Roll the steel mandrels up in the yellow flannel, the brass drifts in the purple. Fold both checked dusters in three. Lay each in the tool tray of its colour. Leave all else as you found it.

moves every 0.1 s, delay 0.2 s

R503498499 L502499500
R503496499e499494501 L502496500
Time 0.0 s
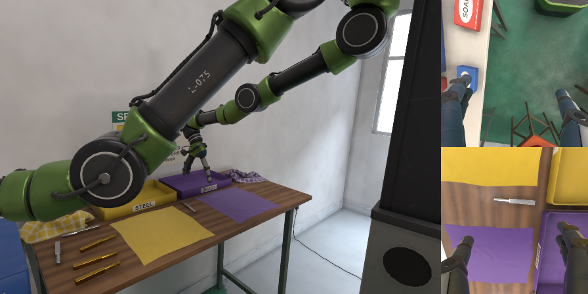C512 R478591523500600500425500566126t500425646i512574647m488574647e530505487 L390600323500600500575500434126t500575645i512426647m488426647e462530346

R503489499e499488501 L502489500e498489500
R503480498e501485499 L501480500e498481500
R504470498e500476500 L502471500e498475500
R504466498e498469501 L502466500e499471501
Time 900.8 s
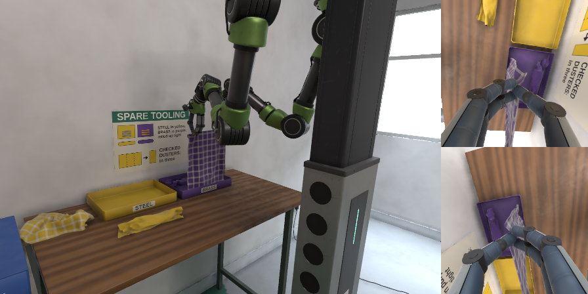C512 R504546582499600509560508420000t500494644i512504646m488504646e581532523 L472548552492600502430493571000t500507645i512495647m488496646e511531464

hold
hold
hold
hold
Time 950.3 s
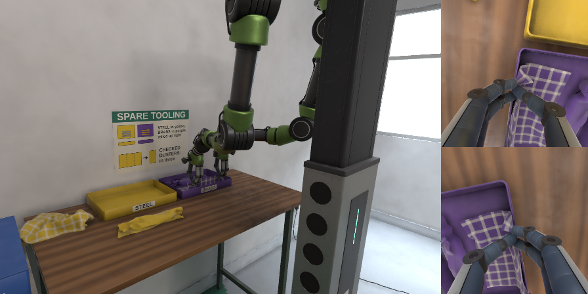C512 R504607576500600502560501420000t500494644i512504646m488504646e588534519 L472607547495600497429498571000t500506645i512495646m488496646e513533455

R486506515504500505500 L486506515504500504500
R486506515505500505500 L486506514505500505500
R487507514506500505500 L487506514506500505500
R488507513506500505500 L488507513506500506500
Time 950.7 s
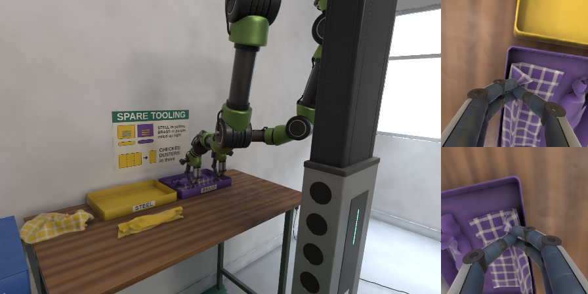C512 R499609581496600505560507420000t500494644i512504646m488504646e584533521 L468610552491600501430493571000t500506645i512495646m488496646e512532459

R489508512506500505500 L488508512506500505500
R489509512505500505500 L489509512505500505500
R490509511505500505500 L489509511505500504500
R493509507502500502500 L493510507502500502500
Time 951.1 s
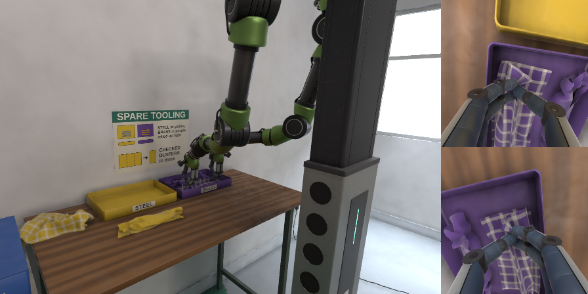C512 R495612586490599512559516421000t500494644i512504646m488504646e582532523 L463613557485599508430484570000t500506645i512495646m488496646e510531462

R498509503499500499500 L497509502499500499500
R501508499496500497500 L501508499496500497500
R503508497495500495500 L503507496495500495500
R504507496494500494500 L504507496494500494500
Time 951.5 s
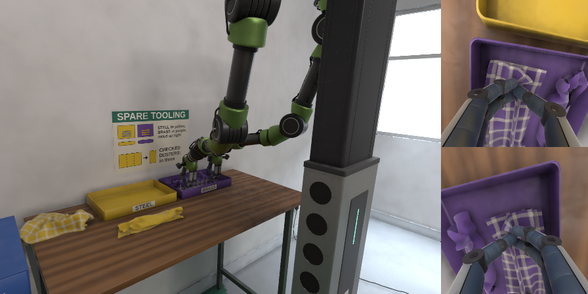C512 R494615588490599512559516421000t500494644i512504646m488504646e579531525 L462615558485599507430484570000t500506645i512495646m488496646e509530466

R504506496494500494500 L503506496494500494500
R503505497494500495500 L503506496495500495500
R503505497495500496500 L502505496495499496500
R502503498497500497500 L502504497496499497500
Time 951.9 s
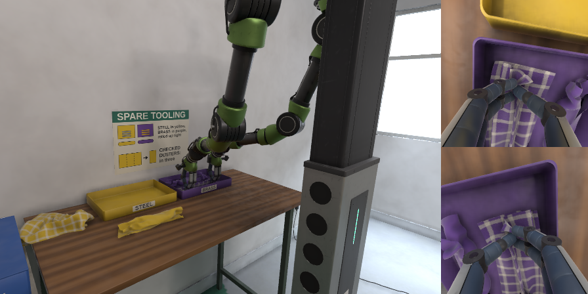C512 R495617586496600506560507420000t500494644i512504646m488504646e576530527 L463618557491600501430493571000t500506645i512495646m488496646e507529469

R502502498498500497500
L501502497
R501500499499500499500 L500501497499500499500
hold
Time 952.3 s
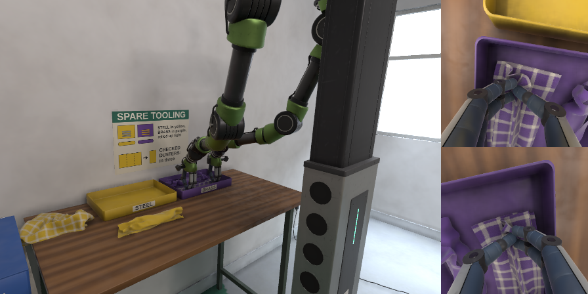C512 R495619586499600502560502420000t500494644i512504646m488504646e574530528 L463619556494600497429497570000t500506645i512495646m488496646e507528471

L500499499
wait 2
R500500500501500501500 L500500500501500501500
R499500501502500502500 L499500501502500502500
R498500502503500503500 L498500501503500503500
